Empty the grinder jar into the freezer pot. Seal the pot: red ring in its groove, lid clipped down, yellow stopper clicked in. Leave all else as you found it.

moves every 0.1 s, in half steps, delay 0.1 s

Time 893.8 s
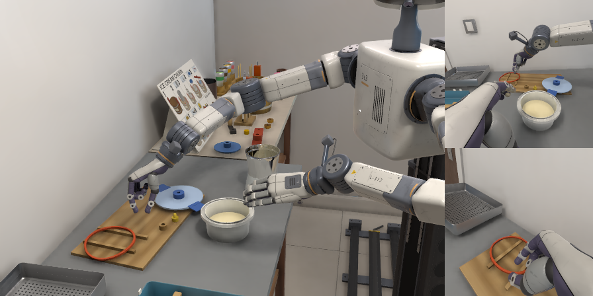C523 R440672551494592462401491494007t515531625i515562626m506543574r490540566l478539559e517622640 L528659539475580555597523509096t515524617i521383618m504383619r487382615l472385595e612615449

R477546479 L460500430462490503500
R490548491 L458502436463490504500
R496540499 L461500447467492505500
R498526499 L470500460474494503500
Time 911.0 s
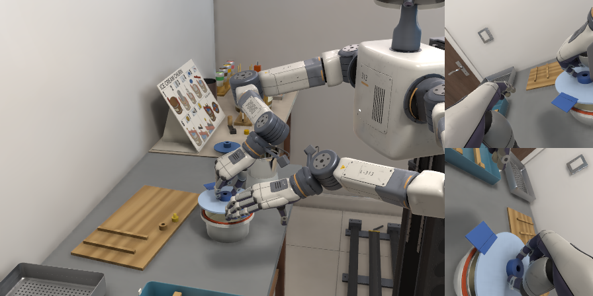C523 R499667562481595525413495451016t515527624i514570625m507545563r489543556l478542551e516617645 L517660519468593521595530509096t515524617i521383618m504383619r487382615l472385595e610610449

hold
hold
R502510499
R504522499
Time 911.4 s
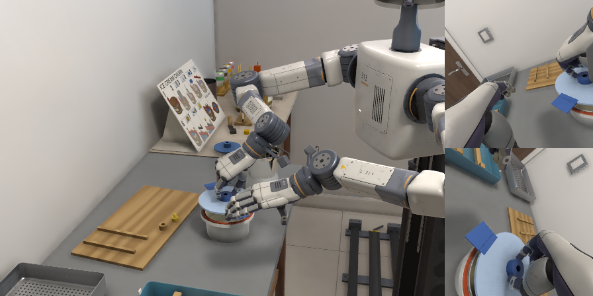C523 R499667562481595525413495451016t515527624i514570625m507545563r489543556l478542551e516617645 L517660519468593521595530509096t515524617i521383618m504383619r487382615l472385595e610610449

R504528499501500498500
R502526499
R501522498
R502518501i504474491
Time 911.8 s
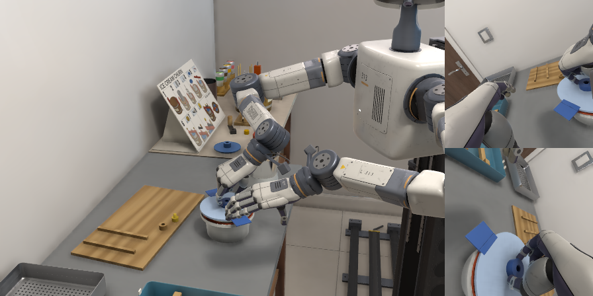C523 R500673562482595525413496451016t515527624i514570625m507545563r489543556l478542551e516619644 L517660519468593521595530509096t515524617i521383618m504383619r487382615l472385595e610610449

R502510501
hold
hold
hold
